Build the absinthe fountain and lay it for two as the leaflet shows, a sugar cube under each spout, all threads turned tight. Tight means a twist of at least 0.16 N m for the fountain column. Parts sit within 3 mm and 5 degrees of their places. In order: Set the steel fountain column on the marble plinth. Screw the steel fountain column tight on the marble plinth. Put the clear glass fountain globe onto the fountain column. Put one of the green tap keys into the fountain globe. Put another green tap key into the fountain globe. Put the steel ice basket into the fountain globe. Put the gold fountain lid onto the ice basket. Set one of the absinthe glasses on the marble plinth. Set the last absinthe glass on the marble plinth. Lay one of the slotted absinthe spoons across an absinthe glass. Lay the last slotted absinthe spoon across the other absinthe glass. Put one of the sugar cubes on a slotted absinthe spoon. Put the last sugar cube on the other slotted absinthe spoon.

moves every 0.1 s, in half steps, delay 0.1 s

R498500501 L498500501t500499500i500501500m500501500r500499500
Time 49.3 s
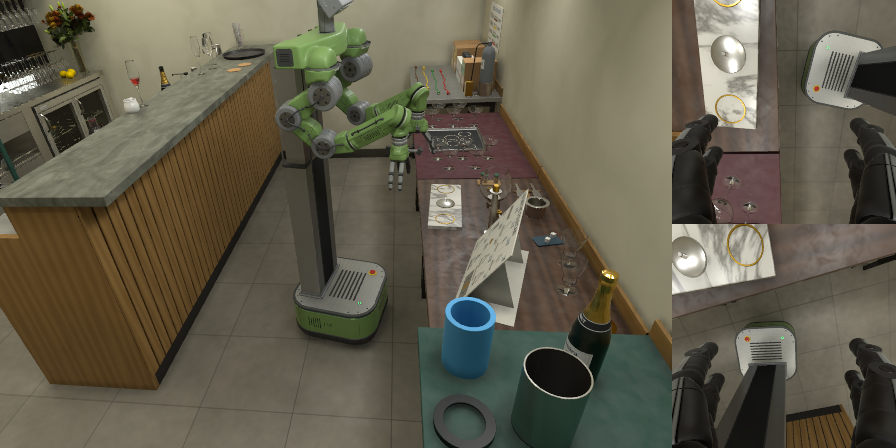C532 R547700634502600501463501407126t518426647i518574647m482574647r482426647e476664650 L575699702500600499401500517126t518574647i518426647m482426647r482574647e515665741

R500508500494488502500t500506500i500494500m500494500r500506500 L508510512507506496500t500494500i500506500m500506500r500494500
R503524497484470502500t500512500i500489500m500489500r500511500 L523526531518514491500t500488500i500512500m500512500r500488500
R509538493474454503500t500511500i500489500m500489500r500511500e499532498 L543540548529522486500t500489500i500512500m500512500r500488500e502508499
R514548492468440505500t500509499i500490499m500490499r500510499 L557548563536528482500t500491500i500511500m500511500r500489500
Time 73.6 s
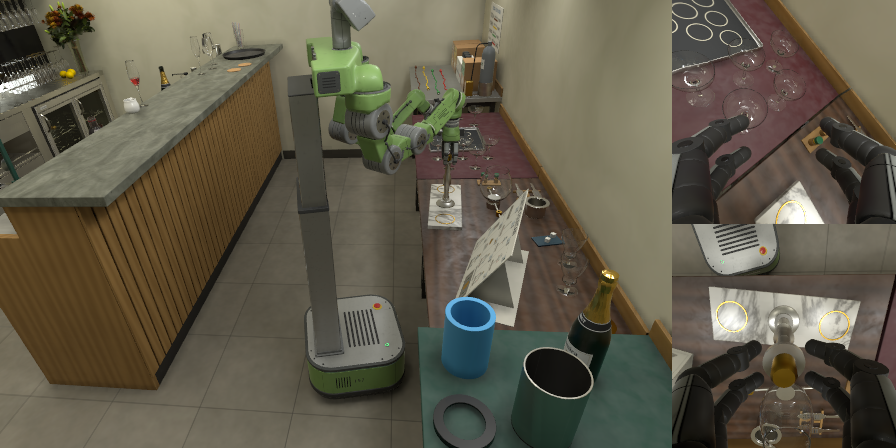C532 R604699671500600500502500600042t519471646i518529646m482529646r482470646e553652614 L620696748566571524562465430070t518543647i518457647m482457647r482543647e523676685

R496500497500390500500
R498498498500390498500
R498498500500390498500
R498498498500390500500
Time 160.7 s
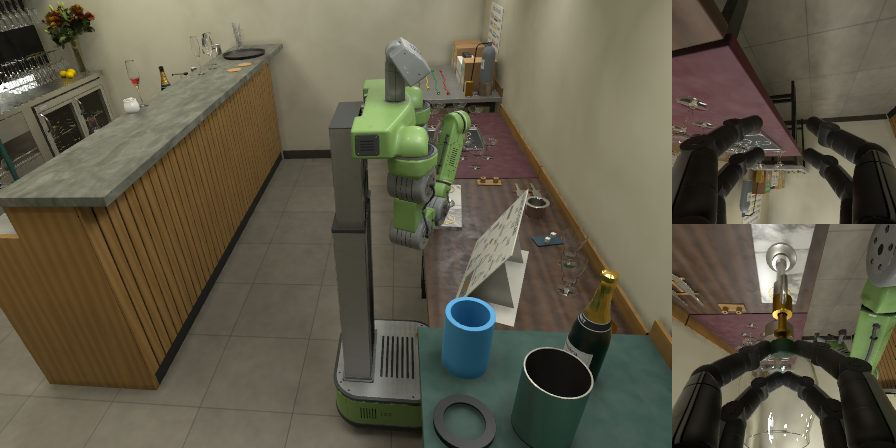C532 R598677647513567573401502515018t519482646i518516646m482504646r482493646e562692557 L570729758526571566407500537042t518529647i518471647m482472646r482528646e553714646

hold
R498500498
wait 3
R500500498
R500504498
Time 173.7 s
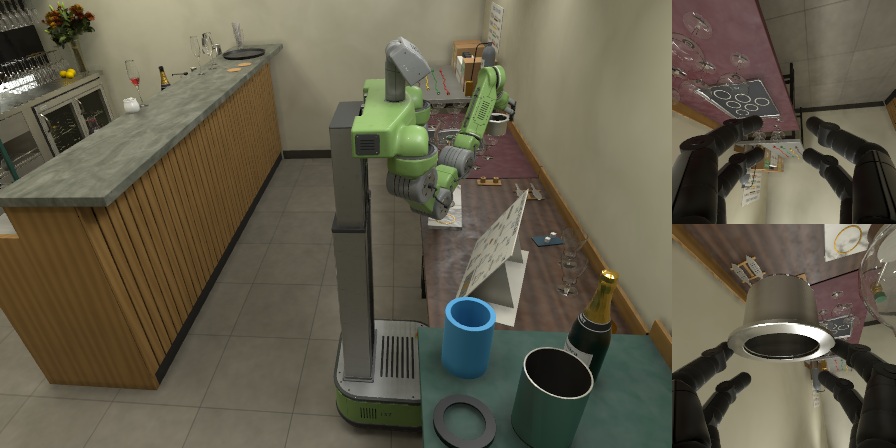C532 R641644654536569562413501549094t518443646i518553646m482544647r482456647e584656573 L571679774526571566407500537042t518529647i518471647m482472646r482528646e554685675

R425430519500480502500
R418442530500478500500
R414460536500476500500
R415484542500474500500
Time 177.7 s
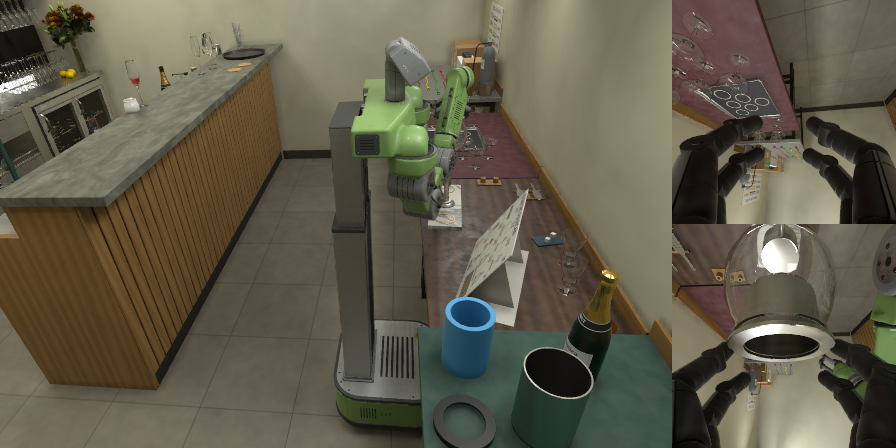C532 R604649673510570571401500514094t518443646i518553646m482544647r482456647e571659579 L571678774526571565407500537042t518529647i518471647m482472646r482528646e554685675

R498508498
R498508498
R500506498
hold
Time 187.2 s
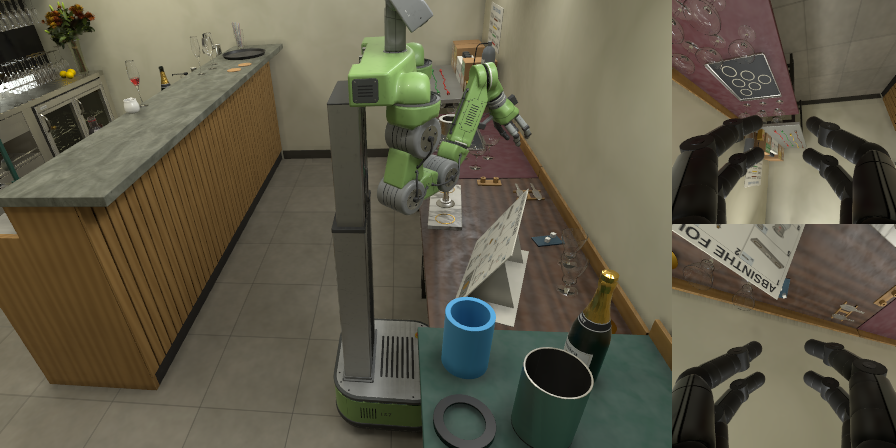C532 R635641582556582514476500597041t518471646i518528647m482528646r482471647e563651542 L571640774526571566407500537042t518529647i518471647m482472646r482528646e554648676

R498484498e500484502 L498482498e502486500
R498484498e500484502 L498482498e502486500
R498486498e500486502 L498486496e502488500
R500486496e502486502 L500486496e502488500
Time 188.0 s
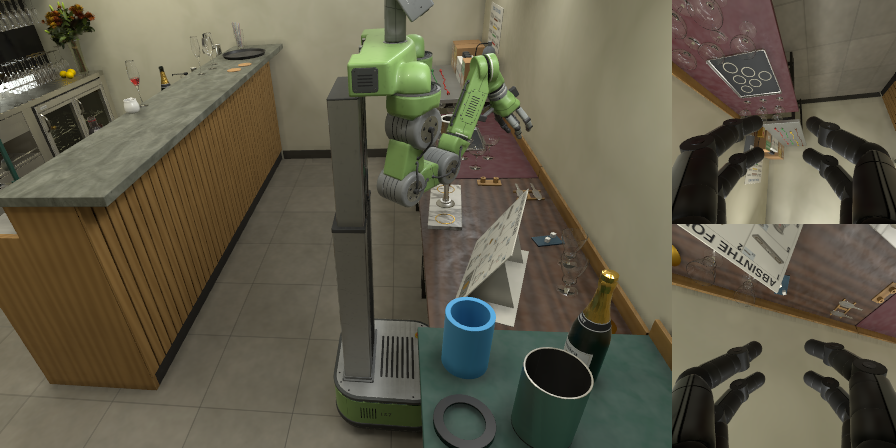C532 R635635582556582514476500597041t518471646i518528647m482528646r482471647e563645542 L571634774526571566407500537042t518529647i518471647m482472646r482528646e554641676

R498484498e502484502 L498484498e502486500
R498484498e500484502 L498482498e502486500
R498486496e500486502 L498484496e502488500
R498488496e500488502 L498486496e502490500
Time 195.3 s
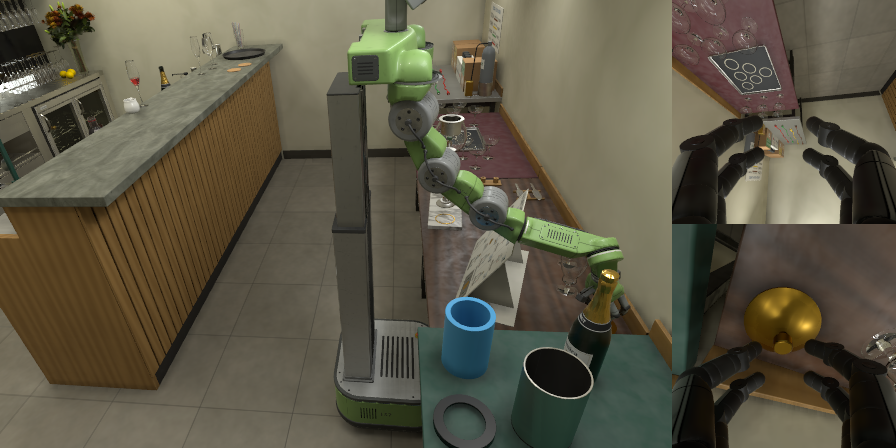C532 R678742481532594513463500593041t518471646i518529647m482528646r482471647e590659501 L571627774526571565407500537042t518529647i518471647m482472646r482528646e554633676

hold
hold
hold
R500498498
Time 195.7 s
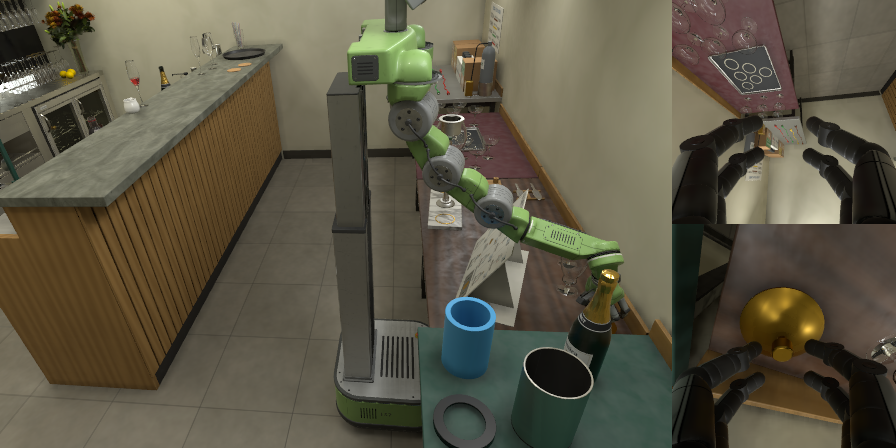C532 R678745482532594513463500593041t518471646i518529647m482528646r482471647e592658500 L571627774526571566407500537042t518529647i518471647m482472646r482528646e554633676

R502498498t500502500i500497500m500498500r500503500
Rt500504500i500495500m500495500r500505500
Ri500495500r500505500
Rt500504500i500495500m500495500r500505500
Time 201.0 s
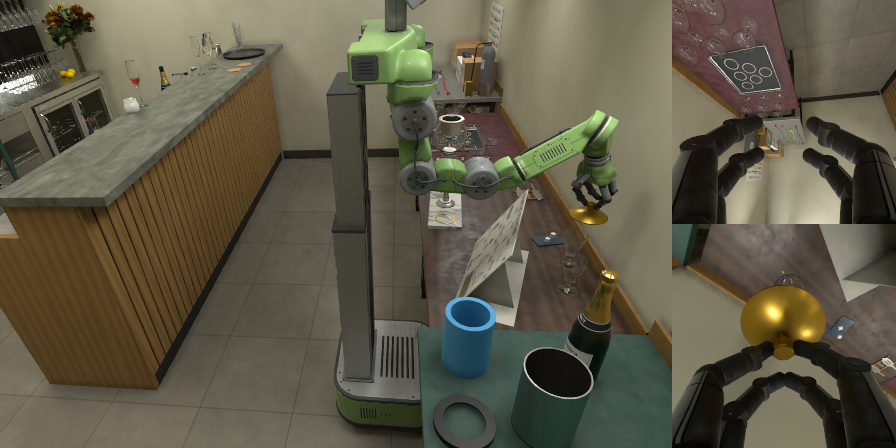C532 R672668520529594517448501585015t518484646i518515646m482505645r482495645e585643517 L571627774526571566407500537042t518529647i518471647m482472646r482528646e554633676

R479424572502490502500
R477428574502490502500e510462529 Le500498500
R477430576500490500500e506462530 Le500500500
R477436578500490500500
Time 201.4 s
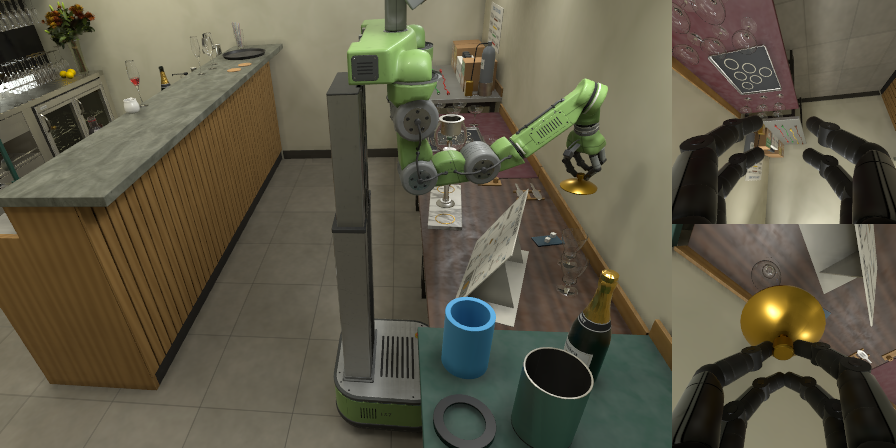C532 R668652536528594519442500581015t518484646i518515646m482505645r482495645e586634522 L571627774526571566407500537042t518529647i518471647m482472646r482528646e554633676

R474440582502488502500
R470446584502488502500
R468448584500488500500
R466458587500488500500
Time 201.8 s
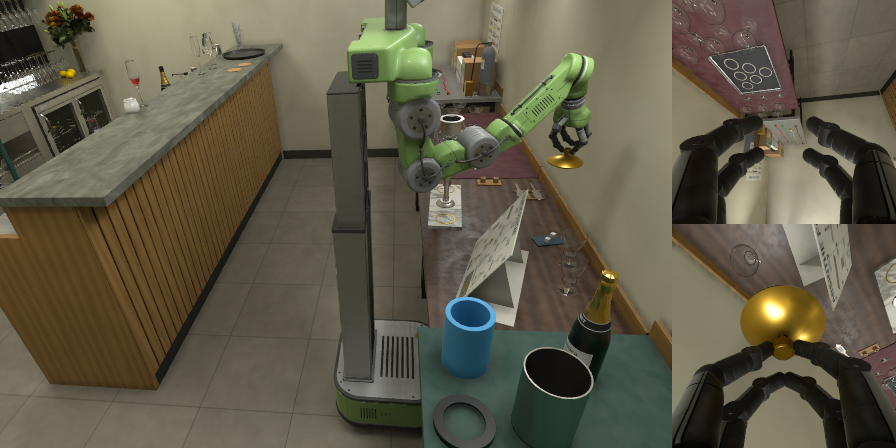C532 R663639554526594522435500576015t518484646i518515646m482505645r482495645e585625529 L571627774526571566407500537042t518529647i518471647m482472646r482528646e554633676

R464464591502486500500
R462470591502486500500
R458474591502486500500
R456480591500484500500
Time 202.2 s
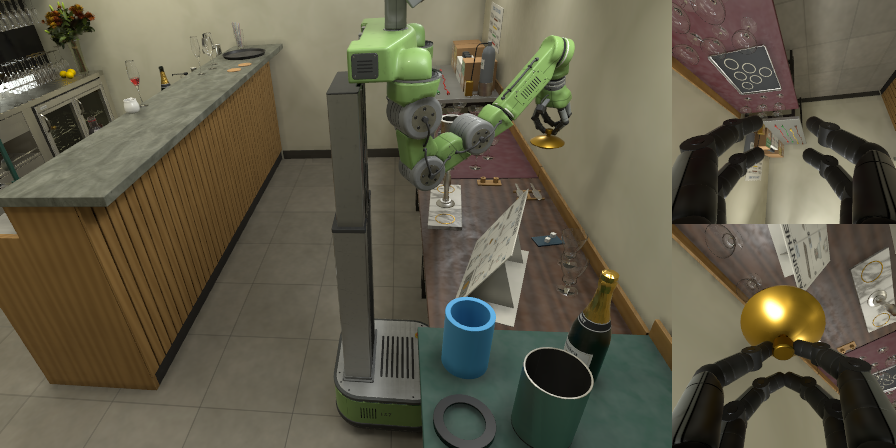C532 R656631574524594524428501570015t518484646i518515646m482505645r482495645e583619537 L571627774526571566407500537042t518529647i518471647m482472646r482528646e554633676

R456484593500484500500
R456488593502484500500
R454492591502484500500
R452498590502484502500e495500546
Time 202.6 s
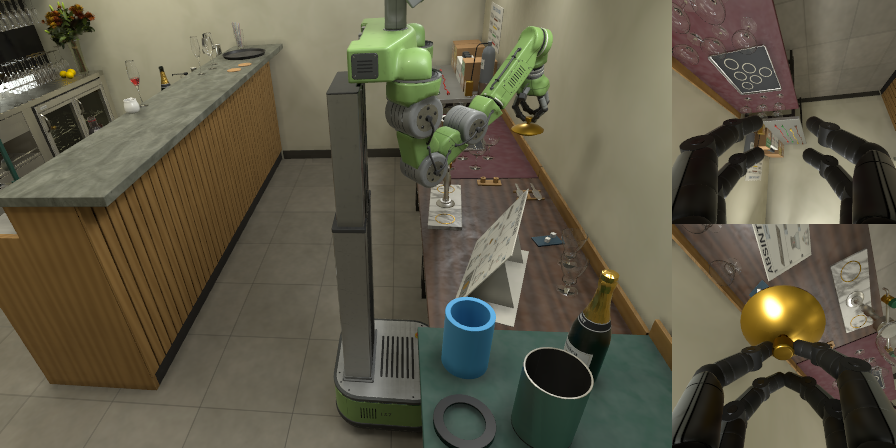C532 R647628594521594526421501561015t518484646i518515646m482505645r482495645e581616546 L571627774526571566407500537042t518529647i518471647m482472646r482528646e554633676

R452498590502484500500e493498547
R452502592500484500500e493496547
R452502592500482500500e493496547
R450506590502482500500e491496547
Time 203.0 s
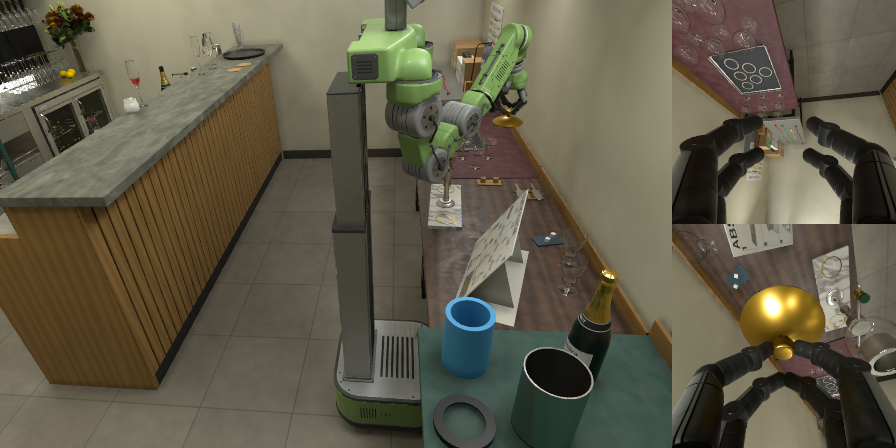C532 R637628615518594528414500552015t518484646i518515646m482505645r482495645e579615556 L571626774526571566407500537042t518529647i518471647m482472646r482528646e554633676

R450508590502484500500e489496547
R450510588502484500500e490496551
R450510588502482500500e490496551
R450512588502482500500
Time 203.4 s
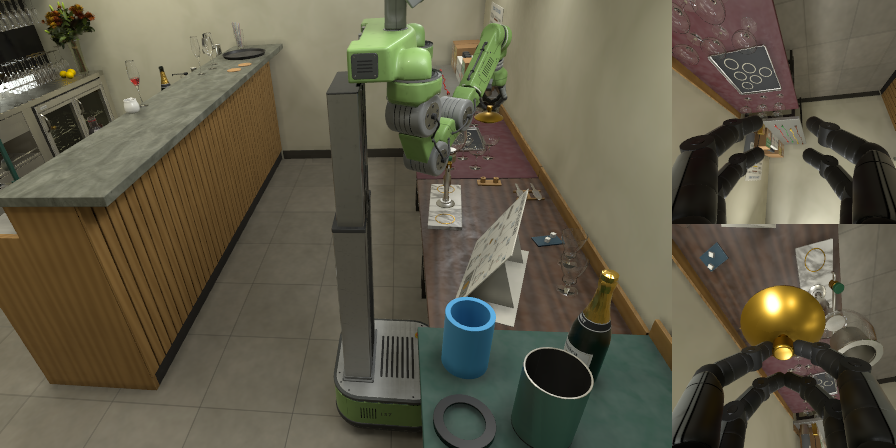C532 R627631635513594530408500540015t518484646i518515646m482505645r482495645e577614566 L571627774526571566407500537042t518529647i518471647m482472646r482528646e554634676

R450514588502482500500
R450516588502482500500
R450518586502484500500
R453516577502484500500
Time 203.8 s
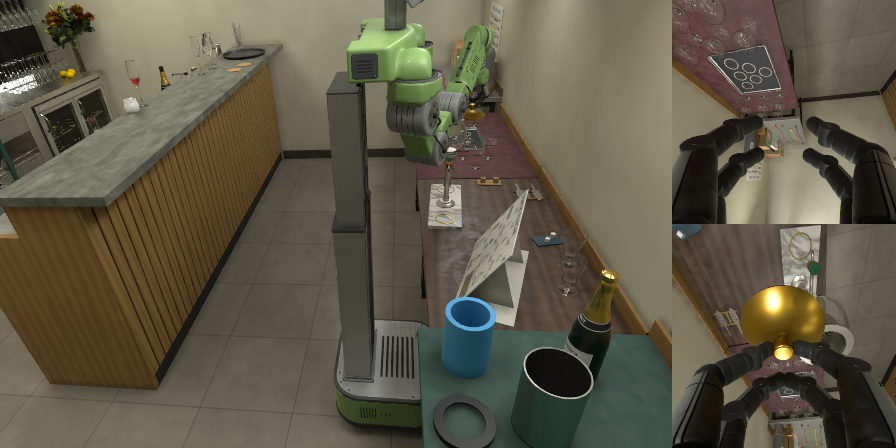C532 R616634654509594532404500527015t518484646i518515646m482505645r482495645e574612577 L571627774526571566407500537042t518529647i518471647m482472646r482528646e554634676

R459514569502486500500
R468512554502490498500
R475510540502492498500
R484506523502494500500
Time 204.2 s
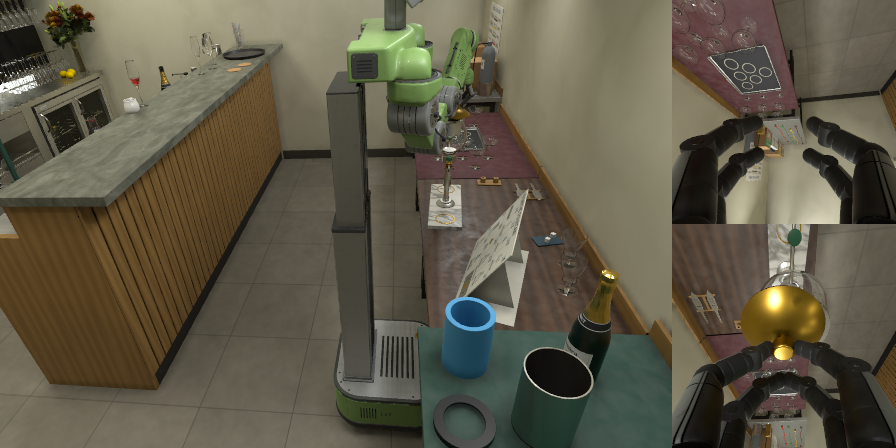C532 R607638670506594532402500518015t518484646i518515646m482505645r482495645e572610586 L571627775526571566407500537042t518529647i518471647m482472646r482528646e554634676

R489502513502496500500
R494500506502498500500
R496498502
hold
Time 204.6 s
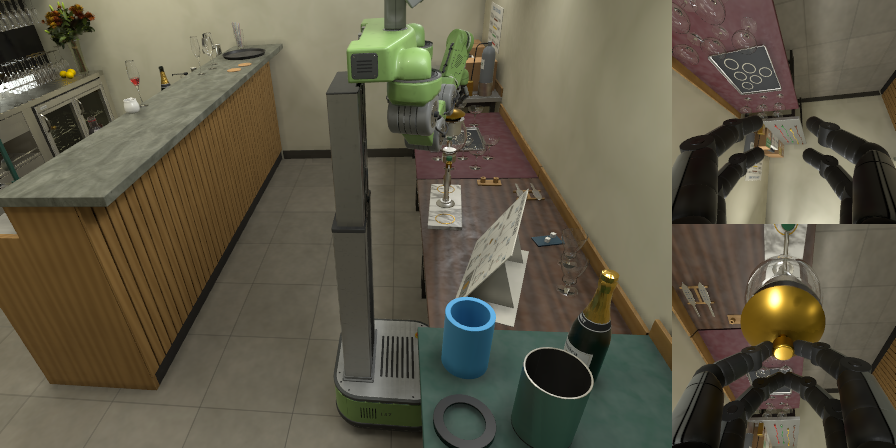C532 R605639675505594533401500514015t518484646i518515646m482505645r482495645e571609589 L571627774526571566407500537042t518529647i518471647m482472646r482528646e554634676

R498498498
hold
hold
hold
hold
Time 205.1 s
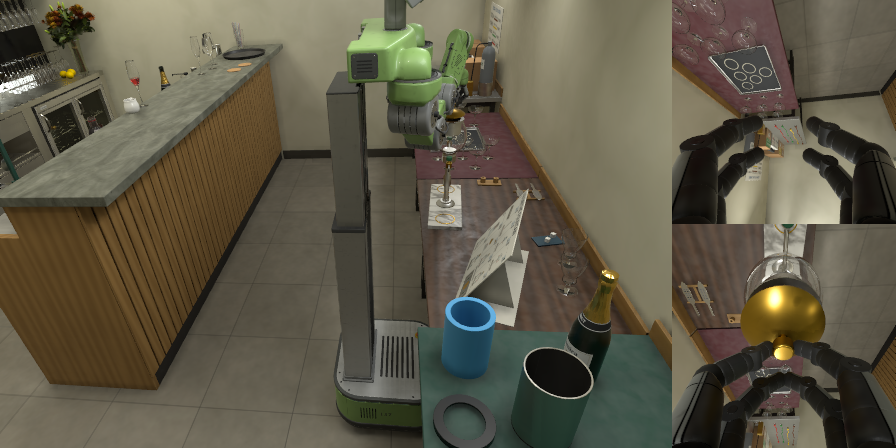C532 R605639675505594534401500514015t518484646i518515646m482505645r482495645e571609589 L571627774526571565407500537042t518529647i518471647m482472646r482528646e554634676

R498498494
hold
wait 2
R496498496
R496502496
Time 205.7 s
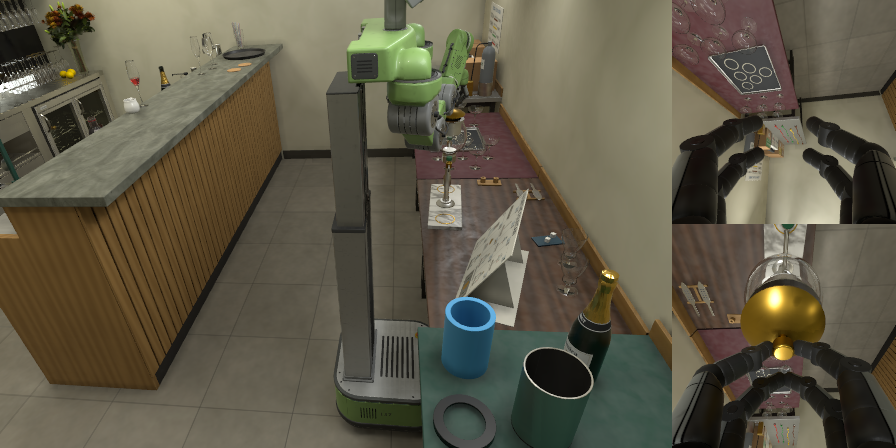C532 R605639675505594534401500514015t518484646i518515646m482505645r482495645e571609589 L571627774526571565407500537042t518529647i518471647m482472646r482528646e554634676

R496504496
R498504496
R498504496
R498506496
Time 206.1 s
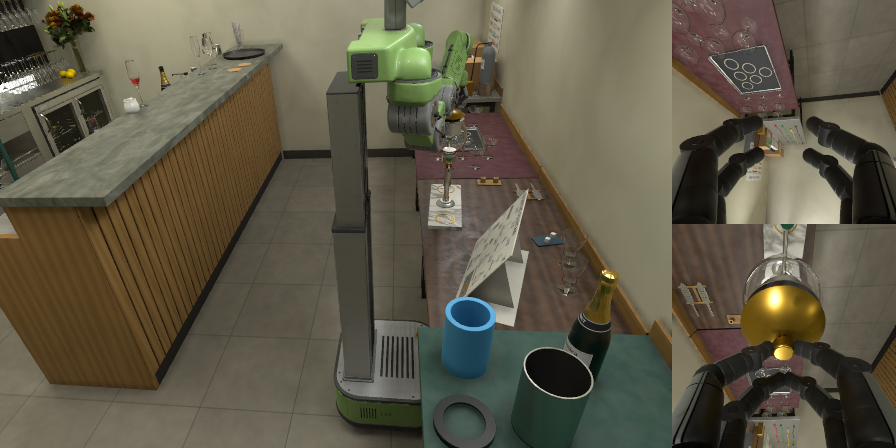C532 R605640675505594534401500514015t518484646i518515646m482505645r482495645e571610588 L571627774526571565407500537042t518529647i518471647m482472646r482528646e554634676

R498506496
R498506496t501517493i499475487
R498506496
R498506496
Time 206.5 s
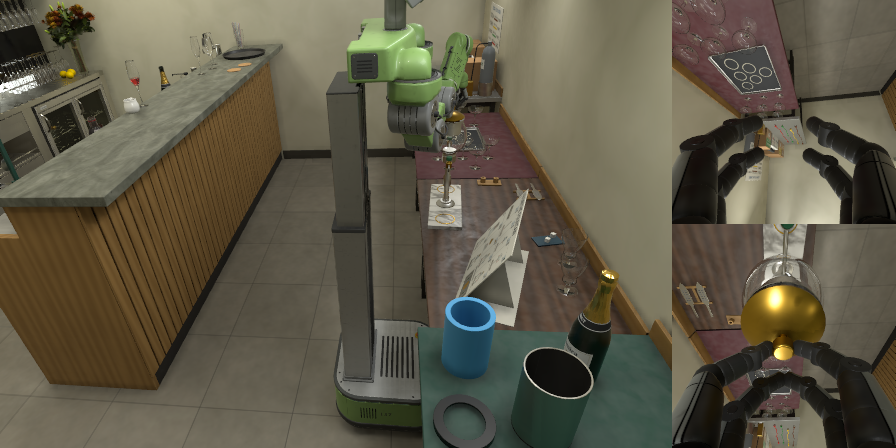C532 R605642675505594534401500514015t518484646i518515646m482505645r482495645e571611588 L571627774526571565407500537042t518529647i518471647m482472646r482528646e554634676

hold
hold
R498498496t500509497i500487495m500488494r500512494
Rt499500500i500499500m500499500r500501500
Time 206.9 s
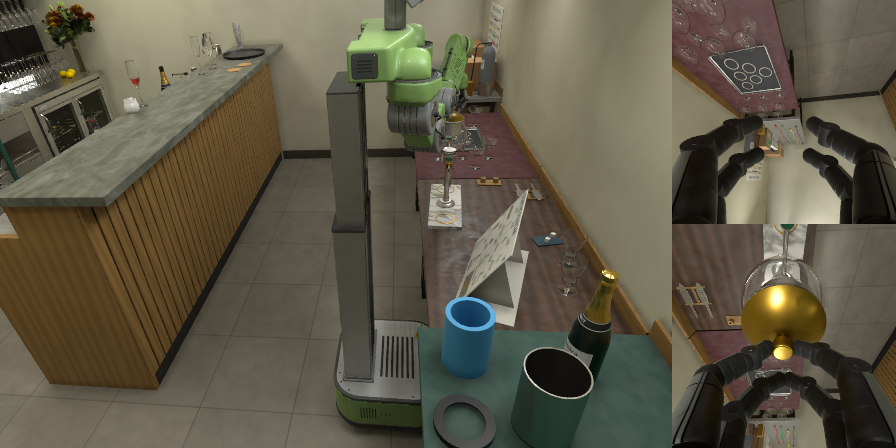C532 R605643675505594534401500514015t519484646i518515646m482505645r482495645e571612588 L571627774526571566407500537042t518529647i518471647m482472646r482528646e554633676

Rt500499500i500501500m500501500r500499500
Rt500499500i500501500m500501500r500499500
Rt500498499i500501499m500502499r500499499
Rt500498499i500502499m500502499r500498499
Rt500492500i500509500m500513500r500487500
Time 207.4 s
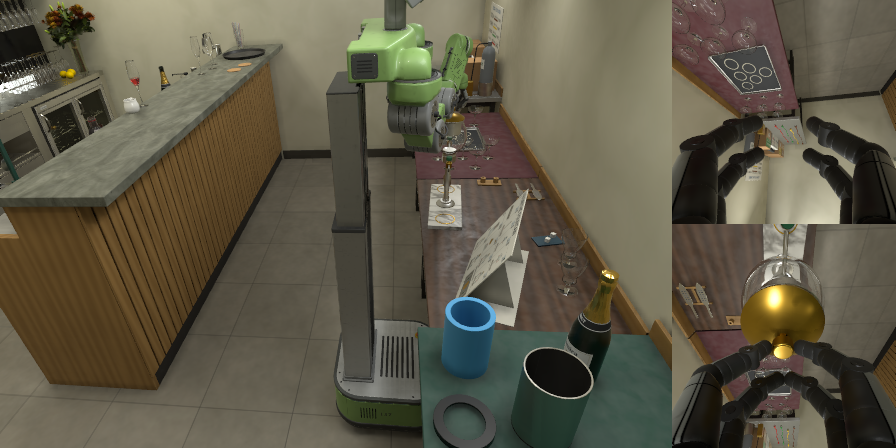C532 R605643675505594534401500514020t519481647i518517646m482508646r482493646e571612588 L571627774526571565407500537042t518529647i518471647m482472646r482528646e554634676

Rt500488500i500513501m500520501r500480501
Rt500491500i500510501r500482501
Rt500497500i500505501m500511501
Ri500501500
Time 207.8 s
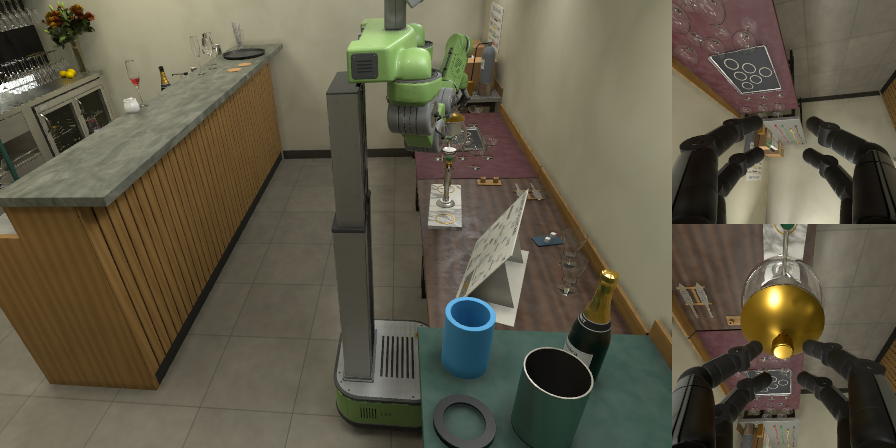C532 R605643675505594534401500514041t519470646i518528646m482524646r482476646e571612588 L571627774526571566407500537042t518529647i518471647m482472646r482528646e554634676

Rr500498500
Rm500501500
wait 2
R498482476
R501466452t500497500i500503500m500504500r500496500
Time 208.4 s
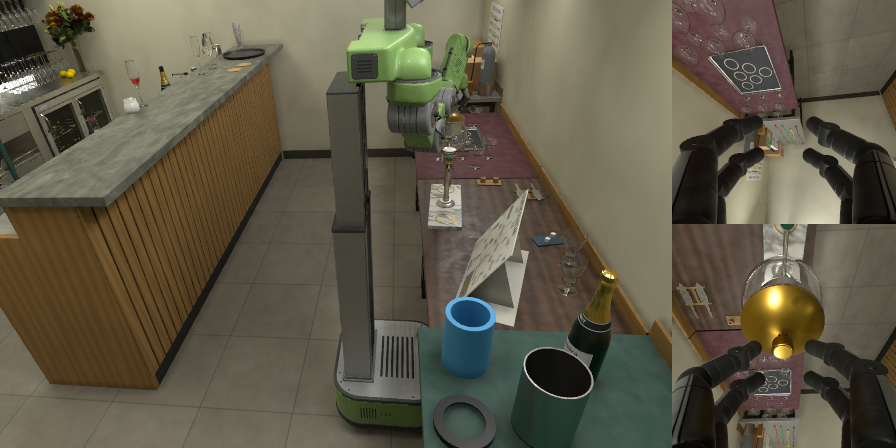C532 R605643675505594534401500514042t519471646i518529646m482529646r482472646e571612588 L571627774526571566407500537042t518529647i518471647m482472646r482528646e554634676

R509462429500502500500t500491500i500509500m500509500r500491500
R520468416498502500500t500486500i500514500m500514500r500486500
R532476408496502500500t500484500i500517500m500517500r500483500
R539484403496504502500t500483500i500518500m500518500r500481500
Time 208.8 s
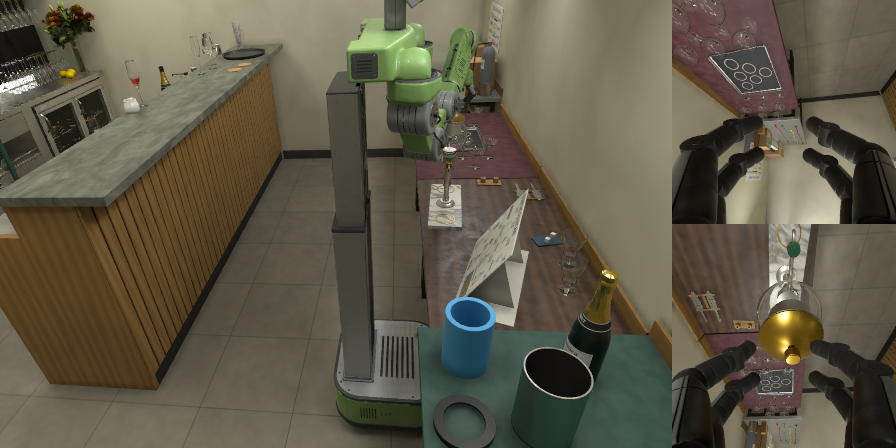C532 R607636662506594534401500515057t519462646i518536647m482536647r482464646e571613580 L571627774526571565407500537042t518529647i518471647m482472646r482528646e554633676

R545494405496504502500t500485500i500517500m500517500r500483500
R550500406496504500500i500511500m500511500r500489500
R552506406496506500500
R552510406498508500500
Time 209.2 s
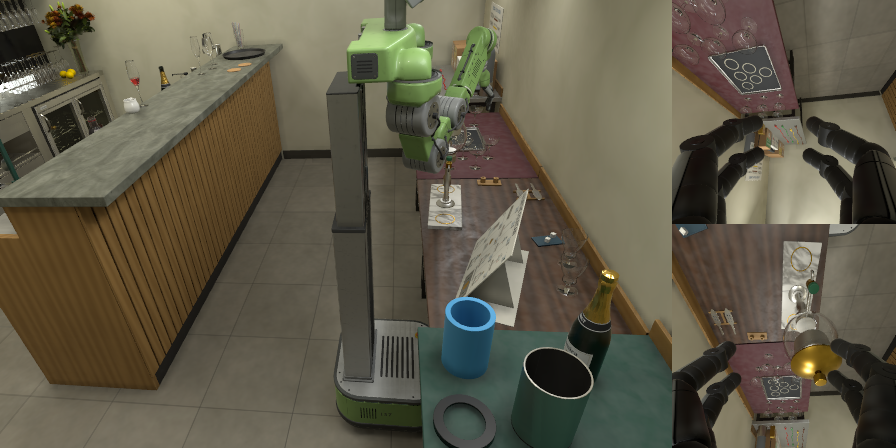C532 R617634642506594532402500518096t519444647i518556647m482556647r482444647e574615569 L571627774526571565407500537042t518529647i518471647m482472646r482528646e554633676

R550516406500512500500e513524455 Le500498502
R548520408500514500500e511528455 Le500496502
R548524410500516500500
R548524410500518500500
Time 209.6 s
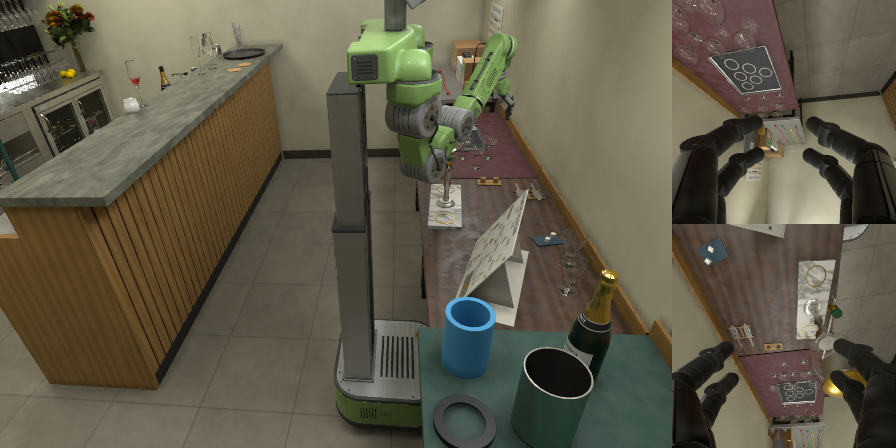C532 R628637623508594532403500526099t519442647i518558647m482558647r482442647e576620557 L571627774526571565407500537042t518529647i518471647m482472646r482528646e554633676

R548530412502522500500
R546532415504522498500
R546534413504524498500
R544536415504526498500
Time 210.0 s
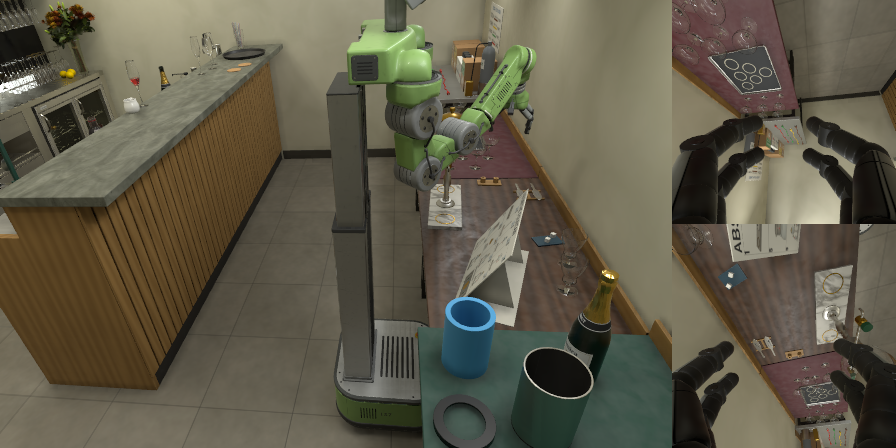C532 R639643604514594532408500540099t519442647i518558647m482558647r482442647e577626547 L571627774526571565407500537042t518529647i518471647m482472646r482528646e554633676

R544540415504526498500
R542542415504526496500
R540546417504528496500
R536550417502528496500
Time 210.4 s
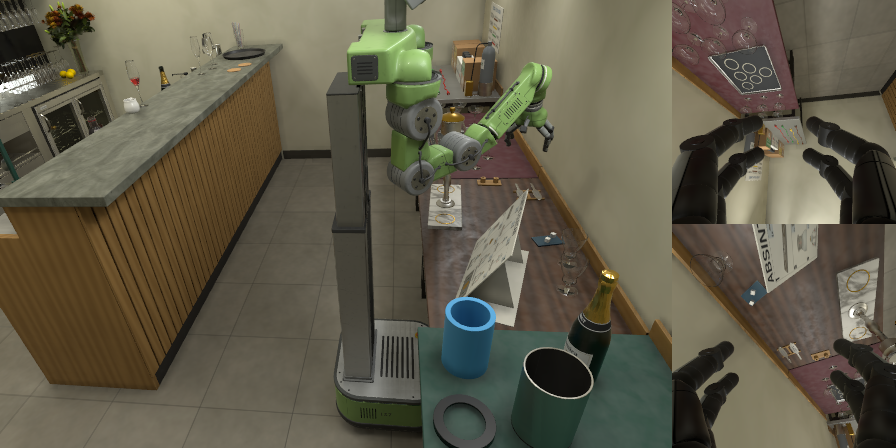C532 R649652586521592532418499557099t519442647i518558647m482558647r482442647e576634538 L571627774526571565407500537042t518529647i518471647m482472646r482528646e554633676

R532552418502526496500
R528556418504524496500
R524560420504522496500
R518562421502520496500
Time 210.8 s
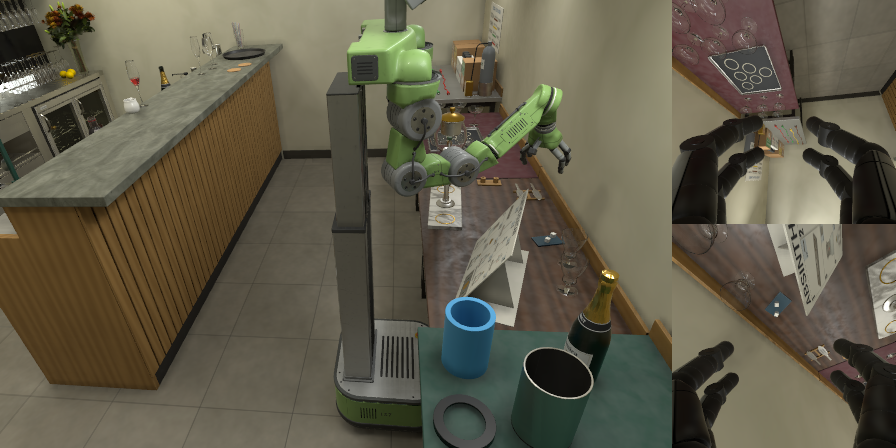C532 R658663569530591530430499572099t519442647i518558647m482558647r482442647e574643531 L571627774526571565407500537042t518529647i518471647m482472646r482528646e554633676

R514566421502520496500
R513568423502520496500
R511570425502518496500
R507572425502516496500
